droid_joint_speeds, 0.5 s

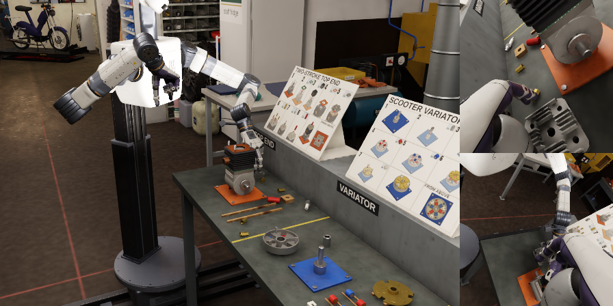R joints 52 71 -19 112 125 -104 -47, 374 -314 393, 0 0 -100, -10 100 0, 47, tips 15 5 125, 15 89 126, 6 44 74, -10 40 66, -21 39 60. L joints 57 33 -85 103 33 -58 50, 526 38 55, -1 1 -100, -87 49 1, 96, tips 15 10 124, 23 -104 125, 6 -104 125, -10 -40 66, -22 -39 60. Torso joints 804. Base. Camera 1370 -1501 787, -49 79 -36, 85 52 -1

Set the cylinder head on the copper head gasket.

[0.00, 0.00, 0.00, 0.00, 0.00, 0.00, 0.00, 0.52, 0.000, 0.000, 0.000, 0.000, 0.000, 0.000, 0.000, 0.000, 0.000, 0.000, 0.000, 0.000, 0.000, 0.000, 0.000, -0.08, -0.03, -0.02, -0.10, -0.08, 0.09, 0.00, 0.00, 0.000, 0.000, 0.000, 0.000, 0.000, 0.000, 0.000, 0.000, 0.000, 0.000, 0.000, 0.000, 0.000, 0.000, 0.000, 0.000, 0.000, 0.000, 0.000]
